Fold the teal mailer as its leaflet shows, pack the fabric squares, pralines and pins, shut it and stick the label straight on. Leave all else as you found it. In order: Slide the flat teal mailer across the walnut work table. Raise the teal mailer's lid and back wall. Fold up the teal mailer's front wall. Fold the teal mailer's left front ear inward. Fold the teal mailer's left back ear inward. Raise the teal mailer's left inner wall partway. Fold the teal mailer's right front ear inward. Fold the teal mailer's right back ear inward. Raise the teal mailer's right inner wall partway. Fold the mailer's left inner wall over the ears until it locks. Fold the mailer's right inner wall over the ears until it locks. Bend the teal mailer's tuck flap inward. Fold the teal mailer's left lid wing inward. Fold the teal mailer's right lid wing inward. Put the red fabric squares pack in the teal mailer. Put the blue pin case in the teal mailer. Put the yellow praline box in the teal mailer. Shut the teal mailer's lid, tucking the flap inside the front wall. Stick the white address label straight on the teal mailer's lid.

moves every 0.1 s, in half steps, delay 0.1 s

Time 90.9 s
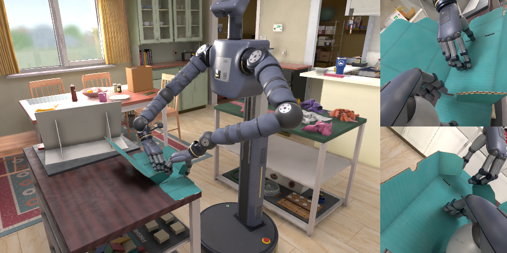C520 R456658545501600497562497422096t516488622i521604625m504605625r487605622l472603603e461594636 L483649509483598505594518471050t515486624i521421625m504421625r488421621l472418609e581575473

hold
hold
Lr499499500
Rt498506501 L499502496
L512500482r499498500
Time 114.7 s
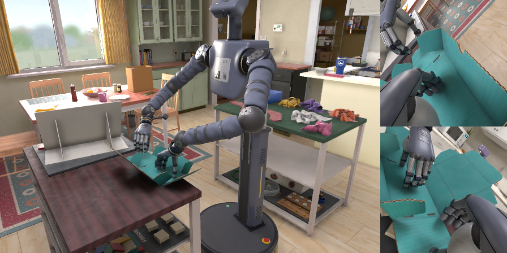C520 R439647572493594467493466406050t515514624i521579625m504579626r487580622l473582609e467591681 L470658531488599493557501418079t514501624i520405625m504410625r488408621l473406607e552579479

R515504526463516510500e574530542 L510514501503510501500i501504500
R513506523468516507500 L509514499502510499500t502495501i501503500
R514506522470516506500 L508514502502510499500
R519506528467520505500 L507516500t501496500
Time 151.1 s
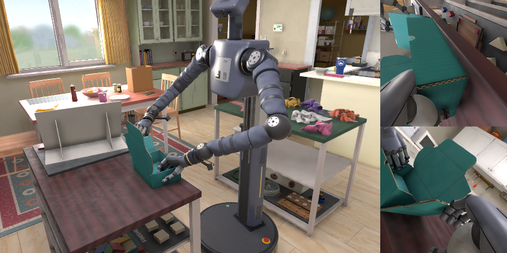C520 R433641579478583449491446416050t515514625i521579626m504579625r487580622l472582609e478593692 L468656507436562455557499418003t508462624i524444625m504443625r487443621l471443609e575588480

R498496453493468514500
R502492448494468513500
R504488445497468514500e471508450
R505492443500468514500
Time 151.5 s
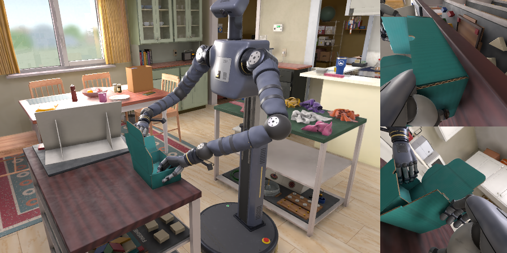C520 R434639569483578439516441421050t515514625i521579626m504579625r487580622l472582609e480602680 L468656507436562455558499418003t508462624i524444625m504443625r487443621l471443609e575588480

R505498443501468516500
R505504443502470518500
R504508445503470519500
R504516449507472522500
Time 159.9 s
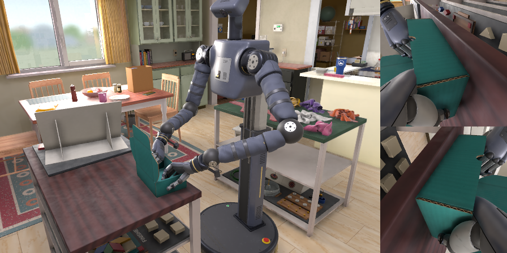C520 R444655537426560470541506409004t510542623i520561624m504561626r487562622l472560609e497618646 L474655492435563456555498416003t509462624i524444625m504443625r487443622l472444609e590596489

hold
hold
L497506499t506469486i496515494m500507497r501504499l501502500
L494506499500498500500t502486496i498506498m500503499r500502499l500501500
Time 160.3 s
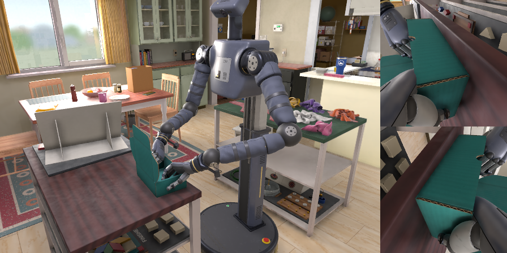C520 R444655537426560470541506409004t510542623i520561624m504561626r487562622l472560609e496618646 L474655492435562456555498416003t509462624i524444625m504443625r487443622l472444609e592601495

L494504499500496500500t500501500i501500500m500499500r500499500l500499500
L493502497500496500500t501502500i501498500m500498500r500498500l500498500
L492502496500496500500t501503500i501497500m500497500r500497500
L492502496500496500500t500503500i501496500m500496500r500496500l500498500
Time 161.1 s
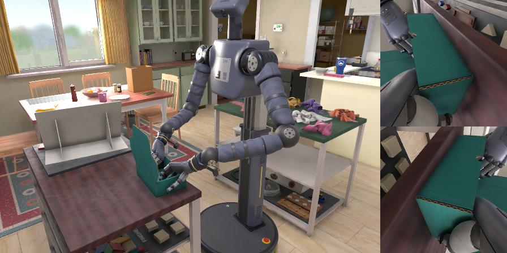C520 R444655537426560470541506409004t510542623i520561624m504561626r487562622l472560609e497618645 L473654492439564453559498419027t511474625i524432626m504431625r487432622l472431609e591604498

L522424512511500481500i498488500m500489500r500487500l501487499
L523426509514500478500t501506500m500494500
L510434493528500484500r500496500l500498499
L500444478543500488500
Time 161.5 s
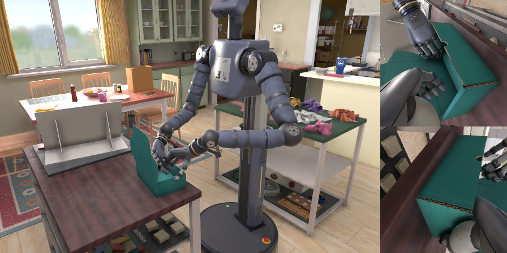C520 R444655537426560470541506409004t510542623i520561624m504561626r487562622l472560609e497618645 L478639494448575459559496419065t514493625i522413626m504414625r487414622l473412609e593600494

L496446469549498491500e483476471
L495446467552498492500
L495450467549498491500
L494452466548498492500
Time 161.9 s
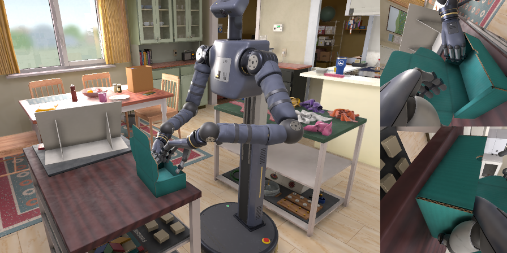C520 R444655537426560470541506409004t510542623i520561624m504561626r487562622l472560609e497618645 L478627490455588488560520423066t515494625i522413626m504413625r488413622l472411609e589594487

L491456468547498490500
L487460473545498492500
L482468473540498492500
L479476473535498491500
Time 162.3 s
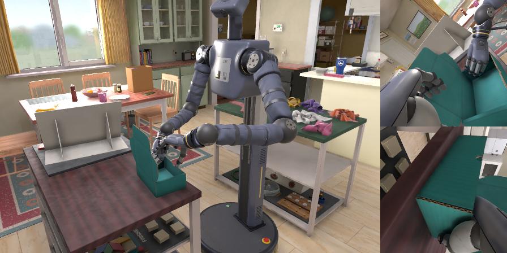C520 R444655537426560470541506409004t510542623i520561624m504561626r487562622l472560609e497618645 L477617485460590519563542435066t515494625i522413626m504413625r488413622l472410609e582593485

L475478473533498492500
L472482473535498491500
L467486472538498492500
L461488473538498492500
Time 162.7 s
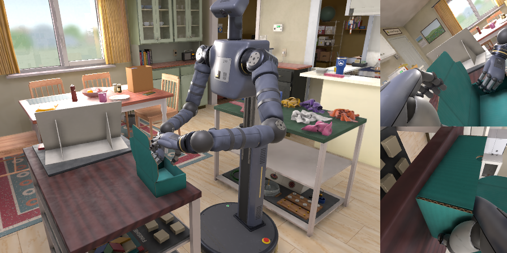C520 R444655537426560470541506409004t510542623i520561624m504561626r487562622l472560609e497618645 L473611480465583543566554449066t515494625i522413626m504413625r488413622l472410609e571592484

L462490482535498491500
L464494493534498489500
L467496508534498489500
L471496522533500492500
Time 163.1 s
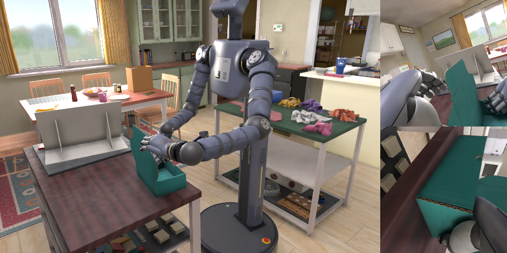C520 R444655537426560470541506409004t510542623i520561624m504561626r487562622l472560609e497618645 L466608477469570564571562466066t515494625i522413626m504413625r488413622l472410609e556589484

L472504533534502494500
L472514541533502495500
L480512528519502497500
hold
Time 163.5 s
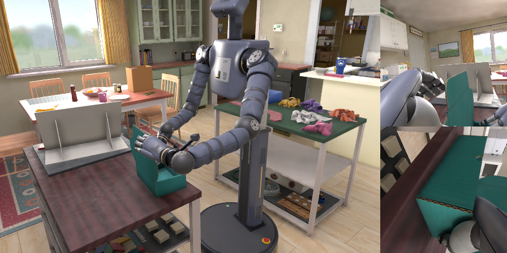C520 R444655537426560470541506409004t510542623i520561624m504561626r487562622l472560609e497618645 L460607485473553580574565482066t515494625i522413626m504413625r488413622l472410609e549591489

hold
hold
hold
hold
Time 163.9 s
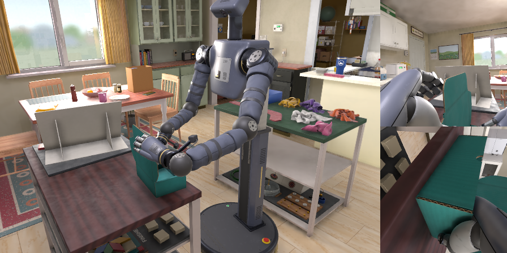C520 R444655537426560470541506409004t510542623i520561624m504561626r487562622l472560609e497618645 L459608487473551582574565483066t515494625i522413626m504413625r488413622l472410609e548592489

L498504497
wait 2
L496502498
hold
L496504501499500503500
L486504512493500514500
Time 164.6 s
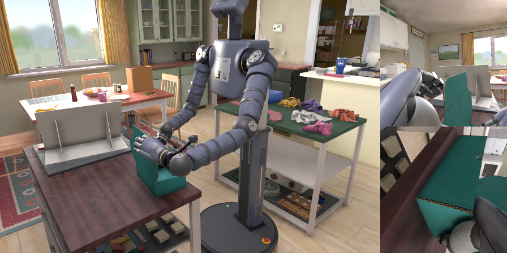C520 R444655537426560470541506409004t510542623i520561624m504561626r487562622l472560609e497618645 L459608486473551582574565483066t515494625i522413626m504413625r488413622l472410609e548592489

L480504523483500526500
L479506526480502531500
L484506523481502532500
L491504516482500534500
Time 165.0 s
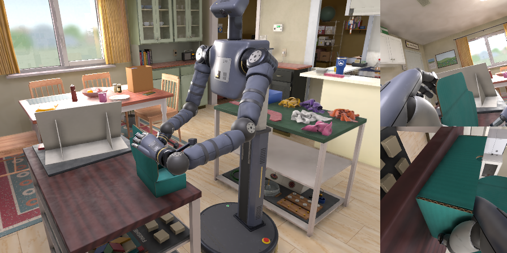C520 R444655537426560470541506409004t510542623i520561624m504561626r487562622l472560609e497618645 L456608491464555575560576474066t515494625i522413626m504413625r488413622l472410609e547594492

L498504508482500534500
L502504503482500531500e509508503
L502506503482500531500t499498500i500501500m500501500r500504500l500501501
L505508504481500532500t498493500i500504500m500502500r500499500l500499500
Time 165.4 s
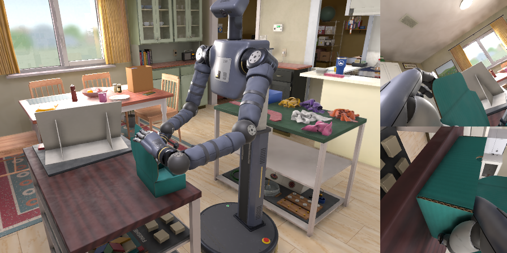C520 R444655537426560470541506409004t510542623i520561624m504561626r487562622l472560609e497618645 L456609493450554567540584463067t518494625i521412626m504413625r488413622l472410609e548597494

L506510506481500532500t497490500i500505500m500503500r500499500
L506512506480500535500
L507516507480502535500t496494499m500502500r500506500l500502500
L507520507482500534500t495497499r500508500l500507500
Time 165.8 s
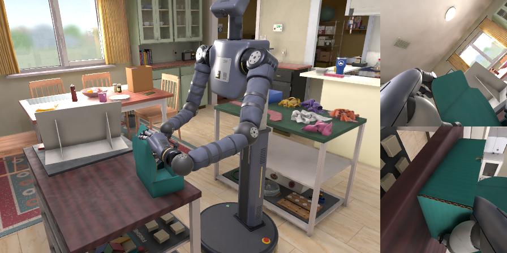C520 R444655537425560471540506409004t510542623i520561624m504561626r487561621l472560609e497618645 L458610494436549560519585450060t521490625i520414625m504415625r487412622l473411609e551600496

L507526507482498534500t495500499m500501500
L507532507482494534500t494502500i501503500
L506540506486488533500t495504500
L503542505488482529500t495505500
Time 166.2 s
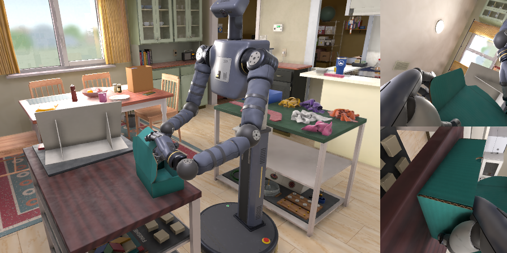C520 R444655537425560472540506408004t510542623i520561624m504561626r487561621l472560609e497618645 L460613495423539551500580439056t520485624i519411625m504416625r488420622l473419609e553603500

L501542504492476524500t495506500i502506501
L498544504498470518500e533534543
L495546503503466512500e534534547
L492548503511466505500
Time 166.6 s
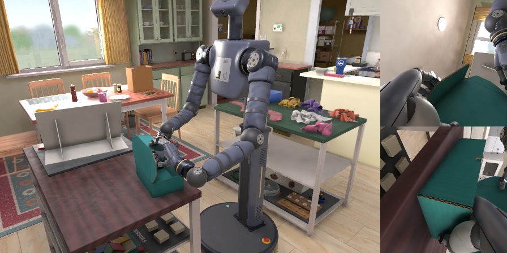C520 R444655537425560472540506408004t510542623i520561624m504561626r487561621l472560609e497618645 L461620495409525533498577437062t516489624i520409625m504415625r488420622l473418609e559610508

L489548502513468498500t499502500i501505500m500502500
L491538501509478496500t500503500i501502500m501501500r501495499l500495500
Lt500503500r501494499l500492500
Lr501494499
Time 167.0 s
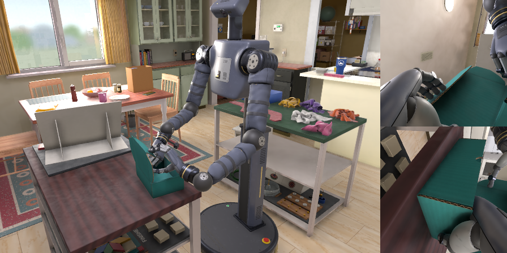C520 R444655537425560472540506408004t510542623i520561624m504561626r487561621l472560609e497618645 L460626495404521517508582443065t515492624i521412625m504412626r487414622l473415609e564616518

Li500501500r500498500
Li500502500
L496500498499502498500r500501500
L499474498487506506500i500503500m500503499r500501500
L502448496479512512500
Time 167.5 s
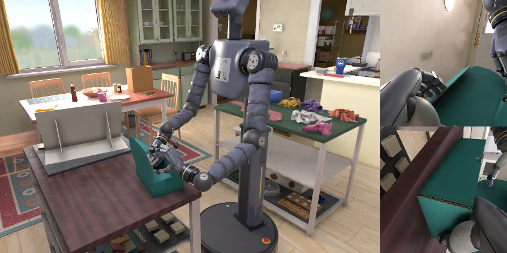C520 R444655537425560472540506408004t510542623i520561624m504561626r487561621l472560609e497618645 L460626495404521518507582443067t515494624i521412625m504411626r488411621l473410609e564616518

L503440491488514493500
L502446484503512469500m500499500
L501460483513508455500i500502501m500499501e529476447
L498468482517506450500i500500501
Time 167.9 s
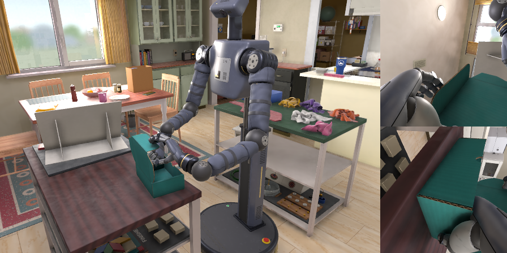C520 R444655537426560471540506409004t510542623i520561624m504561626r487561621l472560609e497618645 L461614494407528524507577436065t515494624i521413625m504414625r488412621l473410609e566613511

L497472481519504449500i500499500
L495476482517504453500
L497486488512502471500
hold
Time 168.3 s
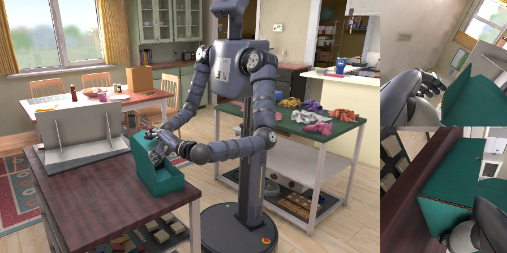C520 R444655537426560471540506409004t510542623i520561624m504561626r487561621l472560609e497618645 L462608491424557533533577445065t515494624i521413626m504413626r488412621l473410609e570606499

L497502499
hold
hold
hold
R502520503502500496500t505517493i500494498m501494498r500498499l501500500 L507512464499496488500
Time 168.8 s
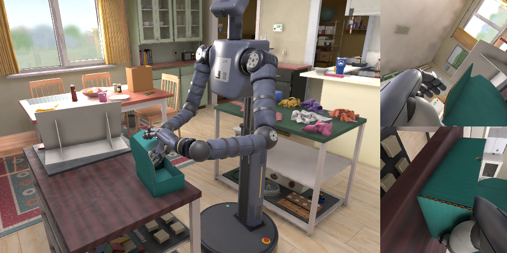C520 R444655537426560471541506409004t510542623i520561624m504561626r487561621l472560609e497618645 L462608490427559534537576447066t515494624i521413625m504413626r488412621l473410609e570605497

R503514501501500494500t500501500i500499500m500499500r500499500l500500501 L515520430501494476500
R502510499501500494500t500498500i500501500m500501500r500501500l500502500 L511524420501494476500
R502506499498500494500t501498500i500503500m500503500r500503500l500502500 L501530430501494476500
R501498497498502494500t501498499i500505500m500504499r500505500l500504499 L491536443498494472500
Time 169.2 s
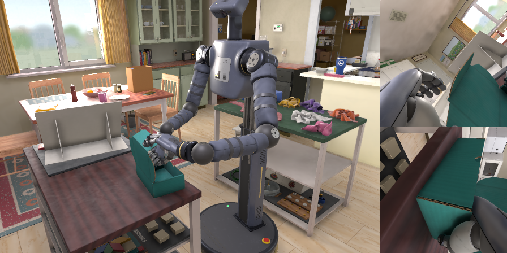C520 R444655536427562471540505409007t509539624i520561624m504562626r487562622l472560610e497618645 L464612478434568532548571448066t515494624i521413625m504413626r488412621l473410609e570600492

R502488499500502493500t502489500i500510501m500508500r500508500l500508500 L484542455496494472500
R509462503506500484500t504478500i500518501m500514499r501511500l501512500 L484552465494494470500
R519438504514498474500t504473501i501525502m500521500r501517500l499520501e455482497 L487560473493494468500
R528436477518498466500t503471501i501528501m500525500r500523501l500524498e427466467 L497556485494496473500
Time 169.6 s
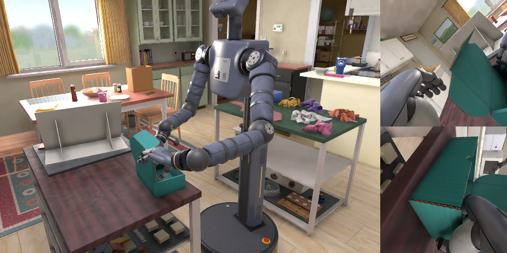C520 R445652536432568473540503408027t511530624i520572625m504570626r487570622l472569610e495617645 L462622467449581528564558450066t515494624i521413625m504413626r488412621l473410609e562594487

R532446447520498462500t502475501i501523500m500522501r500522501l500522496e432462427 L508548494496498479500
R532460440518498466500t501483500m500516500r500517499l502515495 L514542503494498484500
R529476447514496471500t501489499i500506499r500511499l501508497 L516534506495498489500
R523494458510498476500i500501500l500505498 L512518507
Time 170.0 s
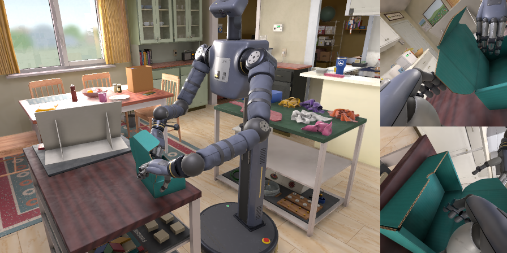C520 R453641528452586483542505409088t514497625i521602625m504598626r487596623l472595607e483610632 L464633466463590524574544449066t515494624i521413625m504413626r488412621l473410609e559592486

R518510469507498478500i500498500l499503498 L502504503499500498500
R510528479506498477500i500497501
R503538486505498475500
R498552497504498471500
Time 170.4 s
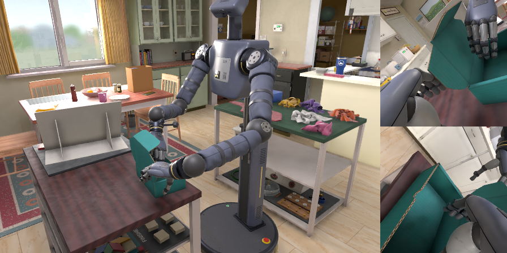C520 R457643521469594489545504411095t515492624i521602625m504601626r487601622l472599605e481606621 L465635466466591523576541449066t515494624i521413625m504413626r488412621l473410609e560593486

R492558503506496469500e476478482
R486548507508496473500e463466481
R478532507509498477500e467464476
R483524504506498487500e479474480
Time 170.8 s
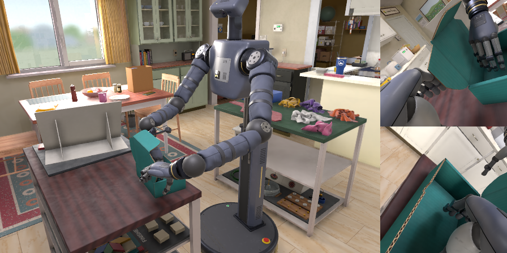C520 R457654521490599494547499412094t515492624i521601626m504601626r487601622l473598606e477602617 L465635466465591523576541449066t515494624i521413625m504413626r488412621l473410609e560593486

R493522500e491486489
R496520498e497492492
R496522498t500501500i500502499e497494492 L501500502
R497522502t500506501i500499500m500499500e499498496
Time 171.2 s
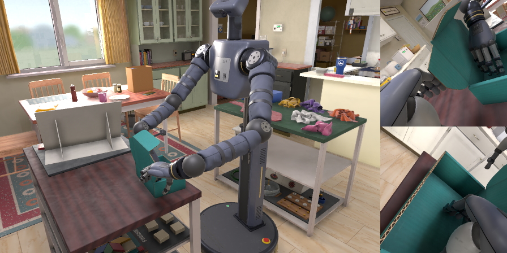C520 R454658521496600495548498412095t515491624i521601626m504601625r487601622l473598606e474597613 L465635466465591523575541449066t515494624i521413625m504413626r488412621l473410609e560593486

Rt500510502i500498500
Rt500508502
Rt500507502i500502500
Rt500505501i500503499 L500502500
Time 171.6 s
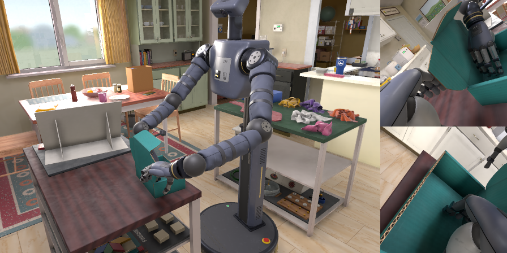C520 R454658521496600495548498412094t515490624i521598627m504600625r487601622l473598606e473596613 L465635467465591523575541449066t515494624i521413625m504413626r488412621l473410609e560593486

Ri500503499m500500501 L519502507500496500500e539506498
Rt500504501 L541504514501492502500e572512500
R499522506 L549504523501490502500
Rt500503501m499500501 L545504528502486503500
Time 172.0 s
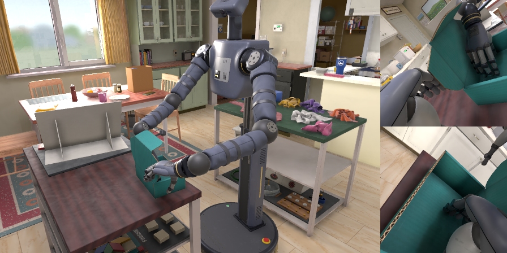C520 R454658521496600496548498412095t515491624i521601626m505600625r487601622l473598606e473596613 L470636468464591521577542451066t515494624i521413625m504413626r488412621l473410609e568594486

L538504535502484503500
L531502542502482503500
Rm500501501 L518500548502478503500i501500500
L507500553503474505500
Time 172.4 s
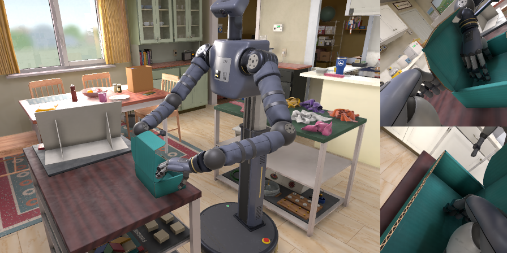C520 R454658520496600495549498413096t513490624i521601626m504600625r487601622l473598606e473596613 L479636476460590518581544462066t515494624i520413625m504413626r488412621l473410609e586597490

L495498554502474506500
L482498553502474506500i502499500
L470498549503472508500
L462500544502470511500i502498500
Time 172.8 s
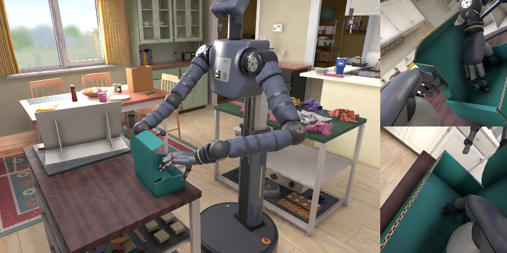C520 R454658520496600495548498413096t513490624i521601626m505600625r487601622l473598606e473596613 L479635487454588510586548480065t515494624i520414625m504413626r488412621l473410609e596599495

L458502538501468512500i502497500
L457502529501466512500i501497500
L456504520499466510500
L457506515500468507500i500497500
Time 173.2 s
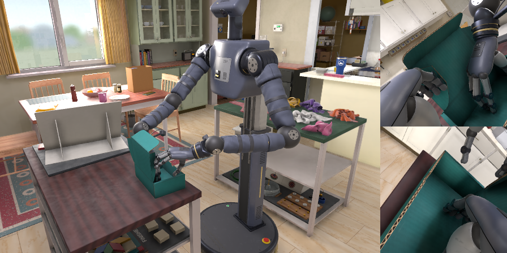C520 R454658520496600495548498412096t513490624i521601626m504600625r487601622l473598606e473596613 L471634495445583499583555501065t515494624i522414625m504413626r488412621l473410609e595610509

L471506507499480503500m500499499
L487504502
L493504497i499498500
L499504496m500498500
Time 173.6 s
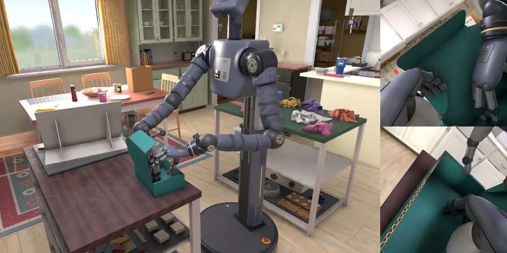C520 R454658521496600495548498412095t513491624i521601625m504600625r487601622l473598606e473596612 L465635497443581490580558513066t515494624i522412625m504413625r488412621l473410609e588618526

L524502493500508493500
L550500488501518487500i499499500
L559500477502524484500m500501500
L558500468501524483500
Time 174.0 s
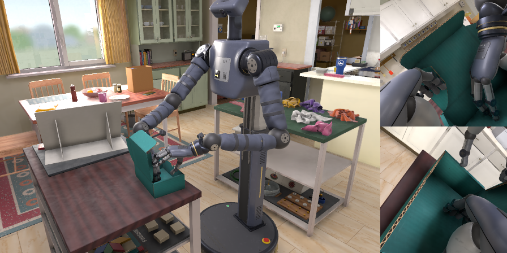C520 R454658521496600495548498412095t514491624i521601625m504600625r487601622l473598606e473596612 L471634496446584494584554508067t515494624i521411625m504412625r488412621l473410609e594614519

L551502461501522480500i500501500
L543504459502520482500
L524502472501514490500
L507502488i500501500
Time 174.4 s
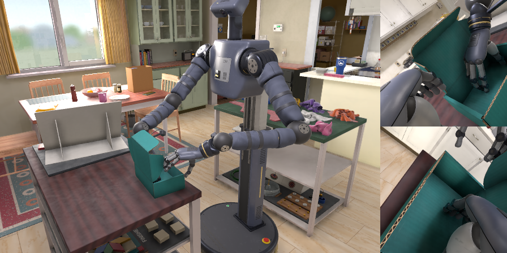C520 R454658521496600495548498412096t514490624i521601625m504600625r487601622l473598606e473596613 L484635489457590502590543493066t515494624i521412625m504413625r488412621l473410609e603599498

hold
hold
hold
R504508507t501503501 L505498497499514498500t500505500i500496500m500495500r500496500l500496498
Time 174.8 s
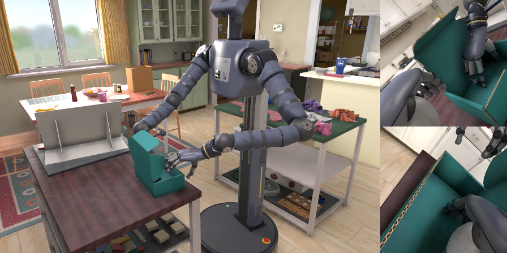C520 R454658521496600495548498412096t514490624i521601625m504600625r487601622l473598606e473596613 L485635488459591503590542491066t515494624i521412625m504413625r488412621l473410609e604596495

R510496508t501502501i500501500m500502501r500501500 L514492496499530498500t500513500i500487500m500487500r500489500l500490496
R518486505t501500500m500502500r500502500l499504498 L517490493500536500500t500513500i500490500m500487500l499489495
R519480504t501498500i500501500l499505498 L518490495502534499500t500509500i500493500m500491500r500491500l499493497
R513484506 L512490499500522500500i500497500l500497499
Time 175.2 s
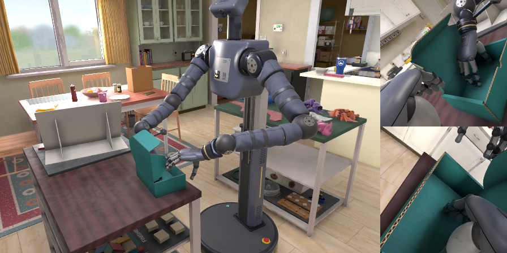C520 R456657521496600496548498412095t514492624i521602625m504602626r487602622l472598606e473598615 L487634487461591510588541475087t515504624i521402626m504402625r488403621l473401605e604591490

L504496502r500497500
hold
hold
hold
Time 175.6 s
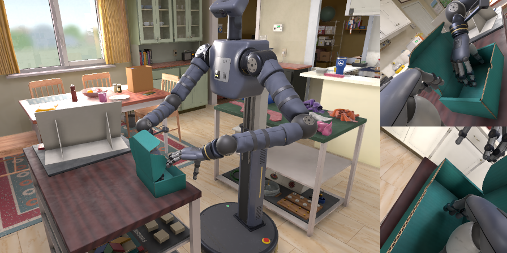C520 R458655522496600496548498412096t515490624i521603625m504603625r487603622l471602603e473598617 L489632487462591514585541466094t515508624i521399626m504399625r488398621l473399604e603590489

hold
R503498501 L501498502
R504496502 L502498503
R503498505
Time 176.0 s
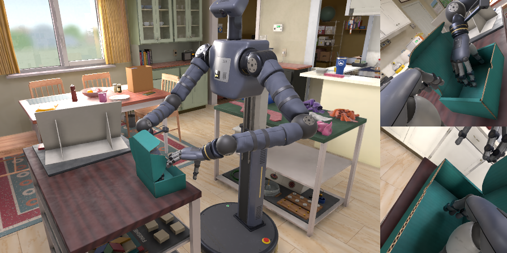C520 R458655522496600496548498412096t515490624i521603625m504603625r487603622l471602603e473598617 L489632487462591514585541467094t515508624i521399626m504399625r488398621l472399604e603590489

L501500502
hold
hold
R507466500494508499500t500506501i500497500m500495500r500496500l501499501
R514432503490514499500t500513501i500490500m500488500r500489500l501493503 L502500503500502500500
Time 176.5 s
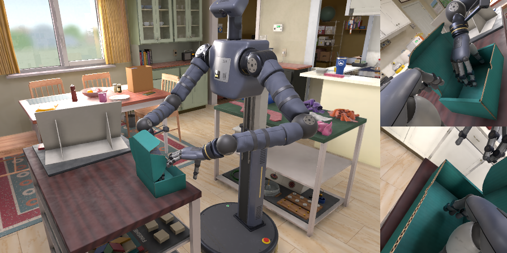C520 R458654523496600496548498412096t515490624i521603625m504603625r487603622l471602603e473599617 L489632487462591514585541467094t515508624i521399626m504399625r488398621l472399604e603590489

R509428511490516499500i500489500m500488500r500489500l501492504 L509502528496510498500
R501440519492514498500i500489500m500489500r500489500l500490504 L513506552489518495500
R490458528492512498500i500496500m500495500r500496500 L497510560486522490500
R478474539492512498500t500502498i500496500m500497500r500496500 L471512561485524488500
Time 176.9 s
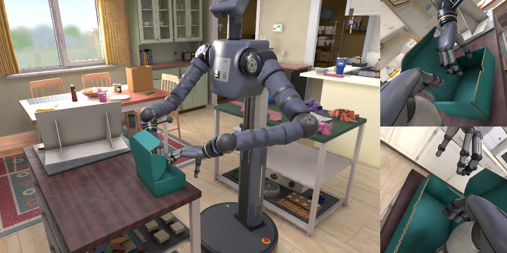C520 R460640524496599489538492408072t515504626i521591626m504590625r487592622l473593608e472601626 L491633493464592513583538459094t515508624i521399626m504399625r488398621l473399604e604589488

R463488556489512498500t500498500i500497500m500498500 L444512567484530487500
R450496572485514496500t500510501i500491500m500495500 L429514569482534483500
R445504583485514496500t500501500i501500500m500499500 L435518561483530485500
R444506586485514496500t500511499i500497500m500498500 L450526548487526487500
